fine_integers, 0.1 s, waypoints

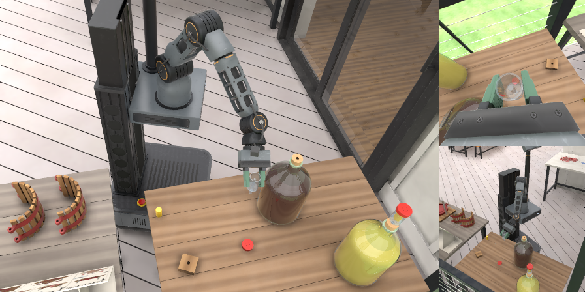R 383 -487 1007, 12 -82 -56, -99 -15 2, 35. Base. Camera 231 -1204 2057, 2 63 -78, 99 7 9
38316,-48709,100694,17734,-15096,9303,3518,0,0,0

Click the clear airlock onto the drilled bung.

41083,-45493,103694,17897,-14967,9379,0,55,1,4
